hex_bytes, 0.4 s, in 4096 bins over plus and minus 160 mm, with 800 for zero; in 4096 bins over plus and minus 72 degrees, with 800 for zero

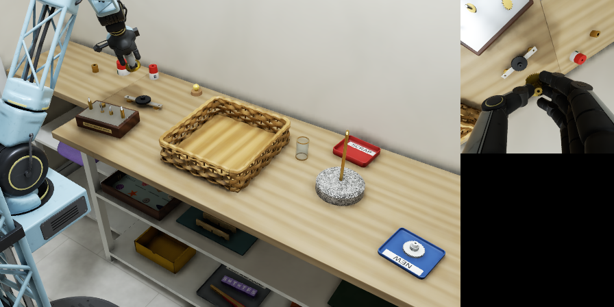R -390 883 1755, 6 88 46, -40 -40 82, 12, tips 0 -17 175, 30 12 177, 0 18 178, -30 11 177. Base. Camera 1887, -1 60 80, 100 2 0

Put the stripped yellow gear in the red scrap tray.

7F37FF803800800800FFF8008008008008008008008008008008008008008006B6
